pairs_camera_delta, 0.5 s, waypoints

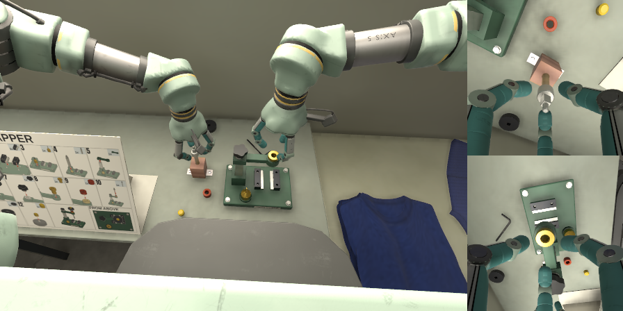R 105 -25 545, 0 55 83, -69 60 -40, 44, tips 0 -30 147, 26 15 147, -26 15 147. L -114 -16 637, 0 55 84, -56 69 -46, 38, tips 0 27 146, 23 -13 146, -23 -14 147. Base. Head 3 56. Camera 654, 0 -55 -83

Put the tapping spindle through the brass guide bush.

R: position x=+0 y=+0 z=+0 rotation rx=+0.2 ry=-0.1 rz=-0.3 grip=+1 thumb thumb_x=+0 thumb_y=-1 thumb_z=+0 index index_x=+1 index_y=+1 index_z=+0 middle middle_x=+0 middle_y=+0 middle_z=+0 | L: position x=+0 y=+6 z=+7 rotation rx=-0.3 ry=-0.4 rz=+0.2 grip=-9 thumb thumb_x=+0 thumb_y=-5 thumb_z=+0 index index_x=-4 index_y=+2 index_z=+0 middle middle_x=+4 middle_y=+3 middle_z=+0 | base forward=+0 left=+0 turn_left=+0.0
